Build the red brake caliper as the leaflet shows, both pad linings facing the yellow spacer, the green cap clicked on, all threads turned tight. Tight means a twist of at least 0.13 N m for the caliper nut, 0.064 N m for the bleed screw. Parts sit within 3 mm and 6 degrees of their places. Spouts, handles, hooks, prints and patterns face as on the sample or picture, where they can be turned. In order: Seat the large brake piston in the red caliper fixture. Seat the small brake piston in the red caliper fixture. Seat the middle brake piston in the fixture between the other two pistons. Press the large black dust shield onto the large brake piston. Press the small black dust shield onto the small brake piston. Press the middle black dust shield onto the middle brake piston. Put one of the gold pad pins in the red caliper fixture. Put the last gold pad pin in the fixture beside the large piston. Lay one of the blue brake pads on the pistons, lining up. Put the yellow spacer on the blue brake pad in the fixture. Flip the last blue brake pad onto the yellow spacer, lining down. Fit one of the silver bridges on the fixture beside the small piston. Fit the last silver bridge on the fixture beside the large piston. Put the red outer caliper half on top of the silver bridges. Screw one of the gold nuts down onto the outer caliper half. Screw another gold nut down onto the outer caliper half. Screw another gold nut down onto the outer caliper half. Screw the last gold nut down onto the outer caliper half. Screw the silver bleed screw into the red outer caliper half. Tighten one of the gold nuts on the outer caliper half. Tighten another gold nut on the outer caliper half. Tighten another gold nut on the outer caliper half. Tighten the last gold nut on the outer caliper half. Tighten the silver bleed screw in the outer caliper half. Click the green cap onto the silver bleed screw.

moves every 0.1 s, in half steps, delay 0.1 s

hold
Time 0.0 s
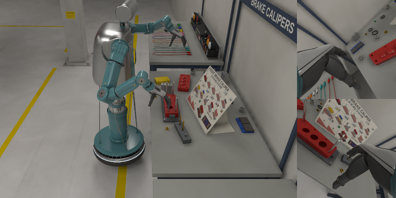C532 R521728610500600500600500500096t515488623i521606624m504606625e439718620 L564699792500600500400500500096t515512623i524395624m506394625e504683848

hold
Li501500500
Li502500500m501500500
Lm502500500
Li502500500
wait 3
R500496500 L502500500i500502501
R504478501 L508502499t500495501i500509501m500506500
R515456505 L518506497t500489501i500514501m500512500
R541442515500498500500 L535524494t500488501i500512500m500512500
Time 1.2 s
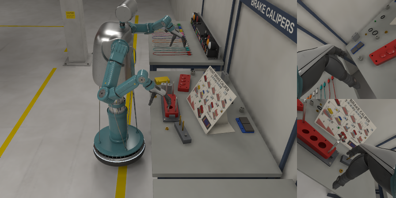C532 R522723610500600500600500500096t515488623i521606624m504606625e441716618 L566700792500600500400500500091t515507624i524404626m506399625e505683847

R567438525500496500500 L550544493t500487500i500510499m500512500
R586440530500494500500 L561562491t500488500i500510500m500512500
R593442534500492500500 L567572490t500489500i500505500m500511500
R594444536502490500500 L569576490t500494500i500505500m500505500
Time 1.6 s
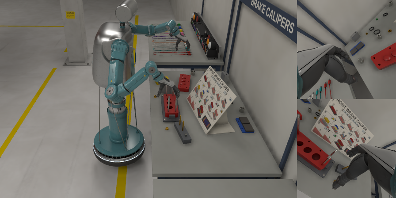C532 R539711616499600500600501504096t515488623i521606624m504606625e457704606 L578711790499600500400499500062t515492624i524416625m506414625e508688842

R593446534502490498500 L569574490t500499500i500501500m501500500
R587452532502492498500e573422477 L563568491t500494500i500505500m500502500
R578458527500494498500e577452497 L557562490t500498500i500501500m500501500
R578458527502494498500e593488520 L555560490t500492500i500504500m500505500
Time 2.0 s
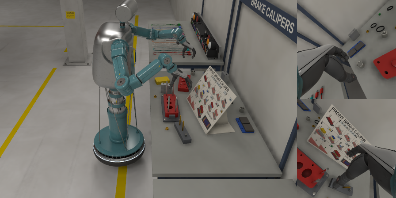C532 R556700623499600500600501509096t515488623i521606624m504606625e473688601 L591726788499600500400499500054t515487624i524419625m506417625e512693834

R587454532502492498500e610500540 L555564490t500502500i500499500m500501500
R592450537500490498500 L550566493
R592448537500490498500 L532560496
R583450534500492498500 L516544499t500502500
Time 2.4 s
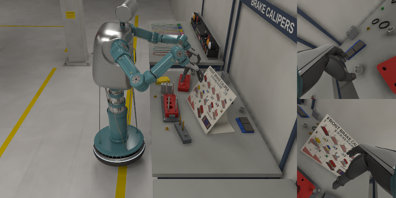C532 R575691629499600500599501515096t515488623i521606624m504606625e497686610 L601739787499600500400499500055t515488624i524418625m506418625e515697826

R568458527 L506520499
R548472518
R522486508
hold
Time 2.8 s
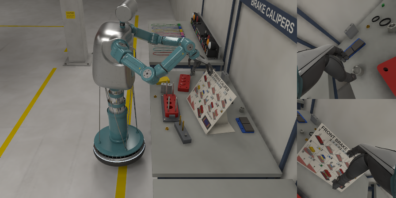C532 R585684634499600500599501517096t515488623i521606624m504606625e508681617 L602742787500600500400500500056t515489624i524418625m506418625e515698825

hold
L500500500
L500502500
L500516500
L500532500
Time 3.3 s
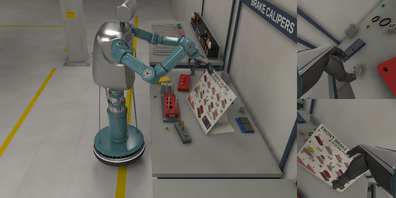C532 R585684634500600500599500517096t515488623i521606624m504606625e507681617 L602742787500600500400500500056t515489624i524418625m506418625e515699825

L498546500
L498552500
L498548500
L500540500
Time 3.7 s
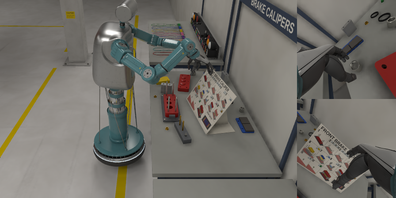C532 R585684634500600500599500517096t515488623i521606624m504606625e507681617 L601751787500600500400500500056t515489624i524418625m506418625e514702824

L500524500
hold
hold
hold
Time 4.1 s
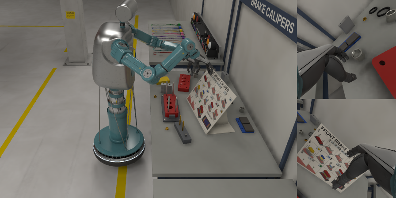C532 R585684634500600500599500517096t515488623i521606624m504606625e507681617 L601756787500600500400500500056t515489624i524418625m506418625e513704823

L503482491
L507464481e514482498
L514450463
L520446450
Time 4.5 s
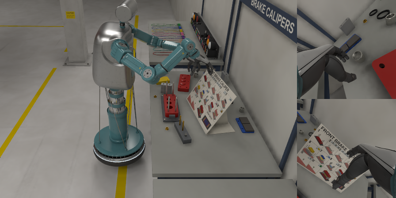C532 R585684634500600500599500517096t515488623i521606624m504606625e507681617 L602751784500600500400500500056t515489624i524418625m506418625e516701822

L520452450
L513462461
L507480481
L503492493
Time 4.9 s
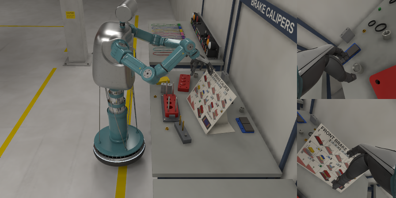C532 R585684633500600500599500517096t515488623i521606624m504606625e507681617 L606742776500600500400500500056t515489624i524418625m506418625e520698816

hold
hold
L500518500
L500538500
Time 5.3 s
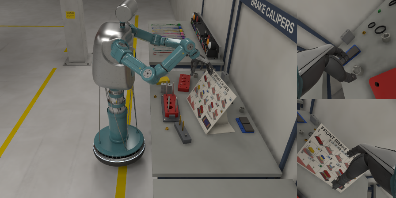C532 R585684634500600500599500517096t515488623i521606624m504606625e507681617 L606742775500600500400500500056t515489624i524418625m506418625e521697816

L500552500
L500550500
L500546500
L500538500
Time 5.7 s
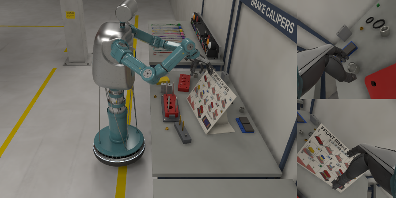C532 R585684634500600500599500517096t515488623i521606624m504606625e507681617 L606753775500600500400500500056t515489624i524418625m506418625e519702813

L500522500
hold
hold
L500502500t500497500i500503500m500503500
Lt500495500i500505500m500505500
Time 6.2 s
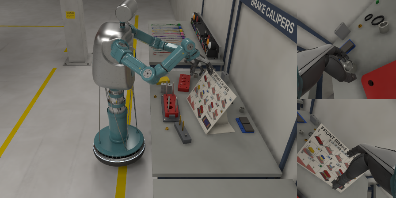C532 R585684634500600500599500517096t515488623i521606624m504606625e507681617 L606756775500600500400500500055t515488624i524419625m506418625e519703812

Lt500495500m500505500
Lt500495500i500505500m500505500
Lt500496500i500505500m500505500
Lt500496500i500505500m500505500
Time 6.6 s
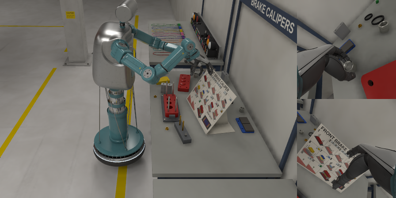C532 R585684634500600500599500517096t515488623i521606624m504606625e507681617 L606756775500600500400500500043t515483624i524425625m506425625e519703812

Lt500496500i500505500m500505500
Lt500496500i500505500m500505500
Lt500496500i500505500m500505500
Lt500499500i500501500m500501500
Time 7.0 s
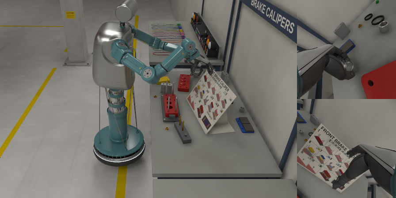C532 R585684634500600500599500517096t515488623i521606624m504606625e507681617 L606756775500600500400500500035t515480625i524430626m506430626e519703812

Lt500495499i500502499m500502499
Lt500490498i499503499m500503498
Lt501487497i499505499m500505498
L500492500
L500478500i499507499m500506499
L492460499500504500500m500507498
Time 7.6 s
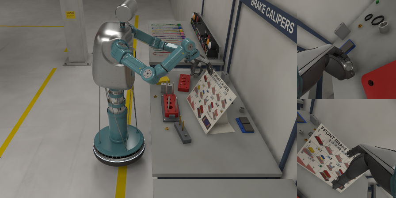C532 R585684634500600500599500517096t515488623i521606624m504606625e507681617 L606755775500600500400500500033t516478624i524430625m506430625e519703812

L475444496500510500500t500489498
R500500500 L459432495500526500500m500506498e487480555
L444426494500546500500e483472568
L436424493500562500500
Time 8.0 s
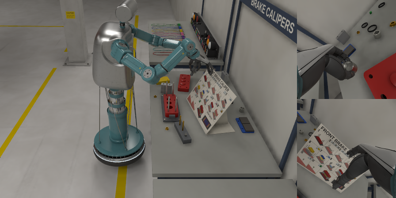C532 R585684634500600500599500517096t515488623i521606624m504606625e507681617 L598741774501600500402501519033t515478624i524430626m506430625e517698823

L429424490500570502500
L427424488500572502500
L427424488498574502500
L423426491498574502500
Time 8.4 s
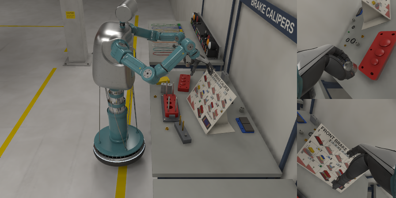C532 R585684634500600500599500517096t515488623i521606624m504606625e507681617 L585727772501600501419500559033t515478624i524431626m506430625e514694832

L419434490500574500500
L413444489500572500500
L406456486498572502500
L406468486498570502500
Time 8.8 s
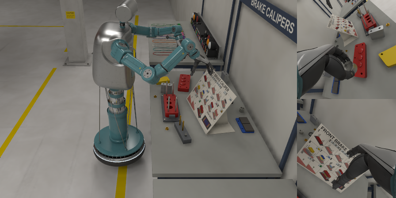C532 R585684634500600500599500517096t515488623i521606624m504606625e507681617 L565713769501600500465500594033t515478624i524431626m506430625e510688839

L408482488500562502500
L417492488500546502500
L433498489500526502500
L456500493500512502500
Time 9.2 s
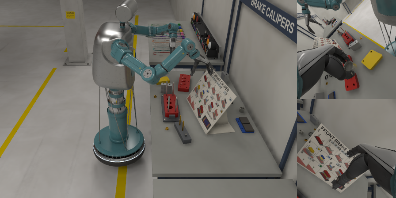C532 R585684634500600500599500517096t515488623i521606624m504606625e507681617 L548711767501600500498500600033t515478624i524430626m506430625e508688842

L479500498
hold
hold
hold
B500500498
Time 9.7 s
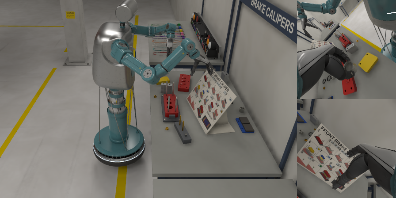C532 R585684634500600500599500517096t515488623i521606624m504606625e508681617 L545711766500600500500500600033t515478624i524430626m506430625e508688842

B501500492
B503499482
B505498473
B506498464
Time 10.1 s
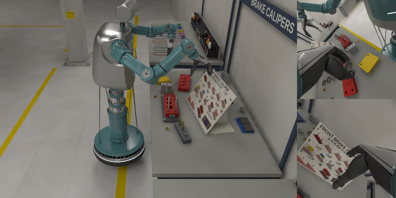C532 R583684630500600500599500514096t515488623i521606624m504606625e505681615 L547711764500600500503500600033t515478624i524431626m506430625e511688840

B508498456
B509497448
B510496441
B511496435
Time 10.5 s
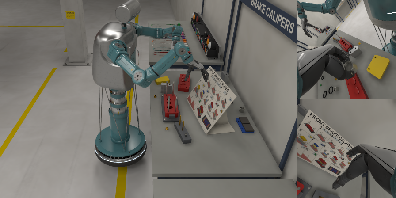C532 R572684611500600500600500501096t515488623i521606624m504606625e493681607 L554711748500600500516500599033t515478624i524431626m506430625e528688829

B511496430
B512496426
B513495423
B513495421
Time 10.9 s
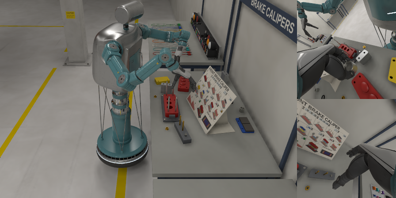C532 R548684583500600500598500480096t515488623i521606624m504606625e470681596 L559711722500600500536500593033t515478624i524430626m506430625e552688806

B513495420
B513495421
B513495422
B513495424
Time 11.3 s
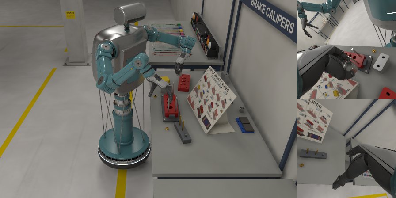C532 R511684556500600500589500454096t515488623i521606624m504606625e435681590 L559711686500600500560500580033t515478624i524431626m506430625e576688765

B512496428
B511496433
B510496438
B509497444
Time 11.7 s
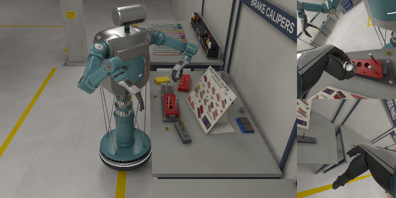C532 R476684543500600500577500436096t515488623i521606624m504606625e410681592 L551711660500600500576500565033t515478624i524431626m506430625e585688734

B508498452
B507498460
B505498468
Lt502488498 B504498476
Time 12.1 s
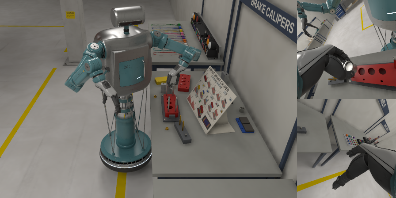C532 R453684539500600500567500426096t515488623i521606624m504606625e396681596 L544711643500600500585500553033t515478624i524431626m506430625e587688714

B502499486
hold
hold
hold
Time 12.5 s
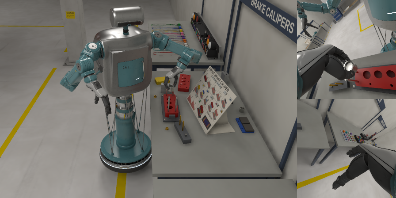C532 R447684538500600500565500424096t515488623i521606624m504606625e393681597 L541711640500600500586500550033t516478624i524430626m506430625e587688711

hold
L500502500
L500514500
L502530501
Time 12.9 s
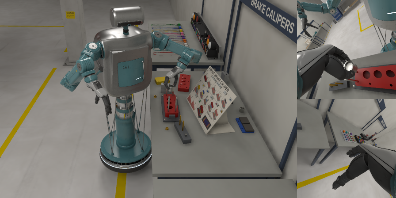C532 R447684538500600500565500424096t515488623i521606624m504606625e393681597 L541711640500600500586500550033t516478624i524430626m506430625e587689711

L501556503
L503576503
L503592503
L503598503t500488498
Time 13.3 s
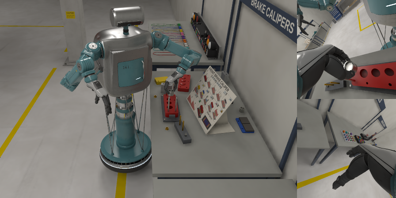C532 R447684538500600500565500424096t515488623i521606624m504606625e393681597 L542724640500600500586500550033t516478624i524430626m506430625e586695715

L501586503
L501564503
L500532500
L500510500
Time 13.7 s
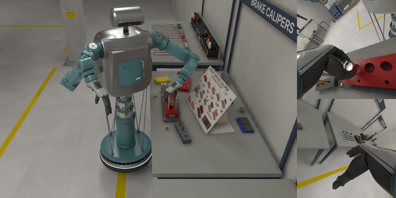C532 R447684538500600500565500424096t515488623i521606624m504606625e393681597 L542740641500600500586500550033t516478624i524430626m506430625e584699717

hold
hold
L498508499t500481495i499510497m500509497
L496518499t501473492i499514496m500512496
L496518500m499513496
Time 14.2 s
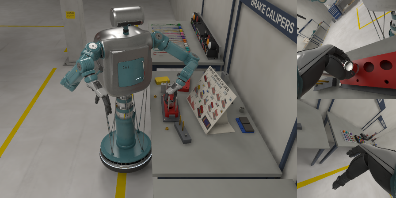C532 R447684538500600500565500424096t515488623i521606624m504606625e393681597 L542742640501600500586499550032t515478624i524431625m506430625e583701718

L496512499t503472492i498514496m499514495
hold
L501502498
L500502500
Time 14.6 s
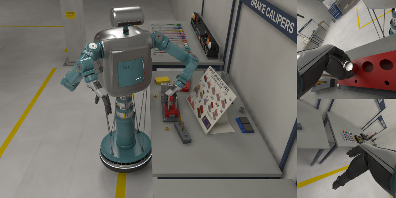C532 R447684538500600500565500424096t515488623i521606624m504606625e393681597 L541745640500600500586500550031t515478624i524431625m505431625e583701718

L497502501
L499500502
L501500503
L502502501
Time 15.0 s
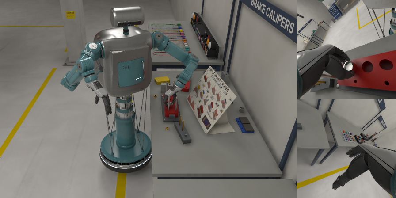C532 R447684538500600500565500424096t515488623i521606624m504606625e393681597 L541745640500600500586500550031t515478624i524431625m505431625e583702718

L501504498
hold
hold
L502510501
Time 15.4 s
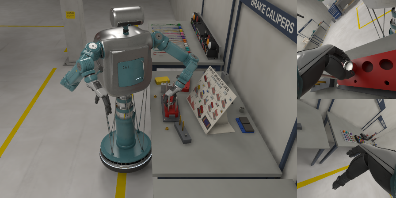C532 R447684538500600500565500424096t515488623i521606624m504606625e393681597 L541745640500600500586500550031t515478624i524431625m505431625e583702718

L502516501
L504520501
L504524501
L506530502
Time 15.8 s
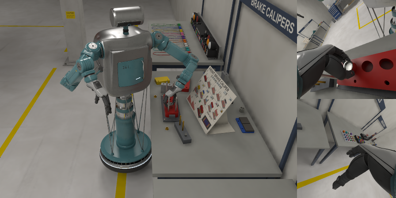C532 R447684538500600500565500424096t515488623i521606624m504606625e393681597 L541746640500600499586500550031t515478624i524431625m505431625e582702718

L506530502
L506528502
hold
hold
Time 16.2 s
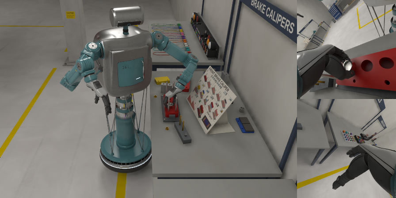C532 R446684538500600500565500424096t515488623i521606624m504606625e393681597 L541748640500600499586500550031t516477624i524431625m505432624e582703718

hold
L505516504t501486497i499507499m500506499
L505508504t500499500i500501500m500501500
L505504504t500501500i500499500m500499500
L503500503t500502500i500499500m500499500
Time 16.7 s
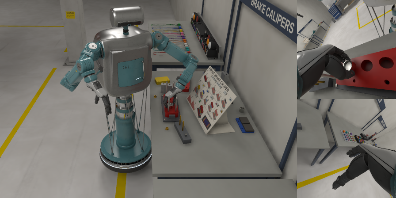C532 R447684538500600500565500424096t515488623i521606624m504606625e393681597 L542748640500600500586500550034t516478624i525429625m505430625e582703718

Lt500502500i500499500m500499500
L502498501t500503500i500498500m500499500
L502490501t500506500i499494500m501494500
L499478502i499493500m501493500
